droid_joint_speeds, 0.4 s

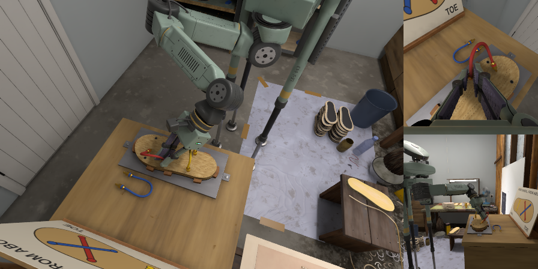R joints 59 105 -83 126 -116 94 98, 742 -47 907, 57 -35 -74, -52 -86 0, 11. Torso joints 586. Camera 935 166 1438, -50 -27 -82, -54 84 5

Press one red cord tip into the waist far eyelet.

[0.01, -0.06, 0.04, -0.14, 0.20, -0.03, -0.16, 1.00, 0.000]
